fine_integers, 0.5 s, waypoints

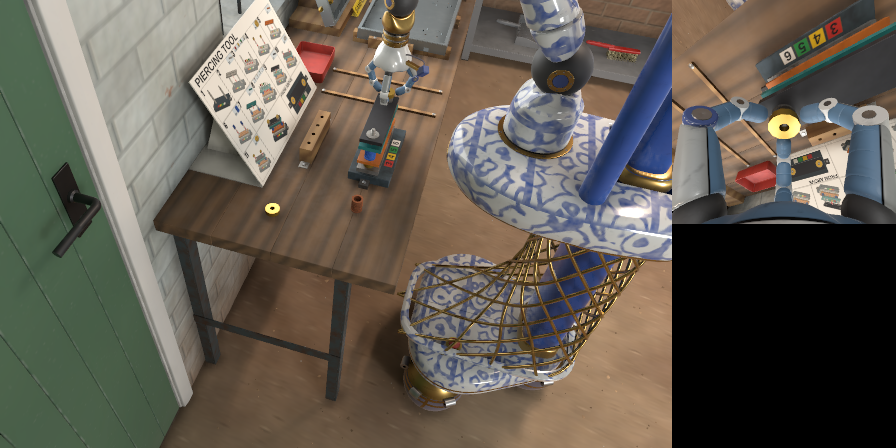R 406 -111 899, 0 1 -100, 85 53 1, 40, tips 0 -28 132, 24 14 132, -24 14 133. Base. Camera 231 1048 1745, 15 -64 -75, -96 -29 5
40593,-11051,89867,-15213,-27454,-150,3963,0,-2793,13222,2387,1402,13196,-2425,1367,13289,0,0,0

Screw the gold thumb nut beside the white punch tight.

40573,-11052,89943,1387,-31411,-52,3916,0,-2785,13222,2341,1401,13140,-2424,1359,13298,6,-5,0
